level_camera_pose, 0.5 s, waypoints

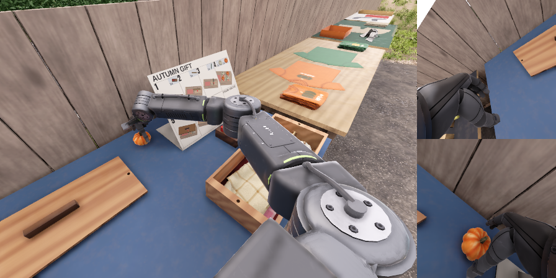R -272 457 521, -2 100 2, -69 -3 72, 81, tips 13 -10 103, 20 89 104, 5 90 106, -8 34 55, -17 33 50. L -498 313 -202, 0 100 0, 89 0 -45, 44, tips 13 -11 105, 17 -67 105, 3 -68 105, -11 -68 102, -24 -70 92. Base. Head -40 43. Camera 505, 0 68 73, 100 0 0
R432614380498600502431497572081t500500500i500500500m500500500r500500500l500500500 L376578199500600500589500455044t500500500i500500500m500500500r500500500l500500500 B500500500 E500500

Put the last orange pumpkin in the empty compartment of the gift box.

R432620380498600502431497572080 L376578199500600500589500455045
